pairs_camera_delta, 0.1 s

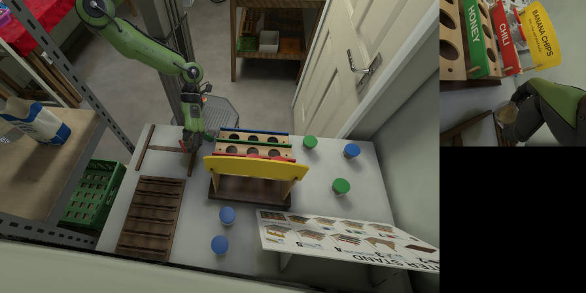R -108 -14 734, -39 70 59, 44 71 -55, 45, tips 15 17 124, 24 77 125, 6 76 125, -10 42 56. Base. Camera 741, -6 -52 -85

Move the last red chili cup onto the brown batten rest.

position x=-33 y=+17 z=+20 rotation rx=+0.9 ry=+2.6 rz=+8.3 grip=-15 thumb thumb_x=+1 thumb_y=+12 thumb_z=-2 index index_x=-1 index_y=-6 index_z=-1 middle middle_x=+0 middle_y=-5 middle_z=-2 ring ring_x=+0 ring_y=+0 ring_z=+1 | base forward=+0 left=+0 turn_left=+0.0
